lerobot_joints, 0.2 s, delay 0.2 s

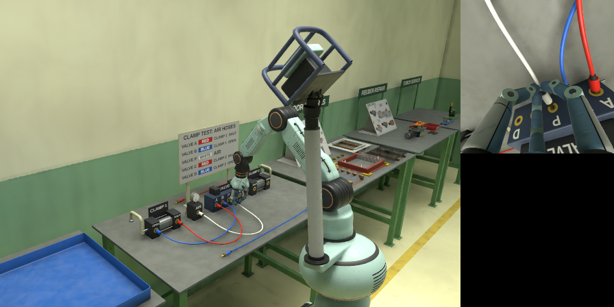R joints 5 34 99 3 34 -38, 516 -46 49, 9 0 -100, 85 52 8, 1, tips 0 -3 146, 11 8 145, -7 4 143. Torso joints 254. Base. Camera -696 1291 932, 65 -68 -32, -72 -70 3
{"j1.pos": 5.1, "j2.pos": 34.1, "j3.pos": 98.6, "j4.pos": 2.5, "j5.pos": 33.5, "j6.pos": -38.1, "grip.pos": 1, "thumb_x.pos": 0.0, "thumb_y.pos": -3.1, "thumb_z.pos": 146.4, "index_x.pos": 11.2, "index_y.pos": 8.4, "index_z.pos": 145.5, "middle_x.pos": -7.2, "middle_y.pos": 3.5, "middle_z.pos": 143.4, "t1.pos": 254.1, "forward.pos": 0.0, "left.pos": 0.0, "turn_left.pos": 0.0}

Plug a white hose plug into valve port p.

{"j1.pos": 5.1, "j2.pos": 34.8, "j3.pos": 97.0, "j4.pos": 2.4, "j5.pos": 34.3, "j6.pos": -38.0, "grip.pos": 14, "thumb_x.pos": 0.0, "thumb_y.pos": 19.9, "thumb_z.pos": 130.4, "index_x.pos": -14.8, "index_y.pos": -8.7, "index_z.pos": 125.5, "middle_x.pos": 15.0, "middle_y.pos": -8.7, "middle_z.pos": 126.3, "t1.pos": 254.1, "forward.pos": 0.0, "left.pos": 0.0, "turn_left.pos": 0.0}
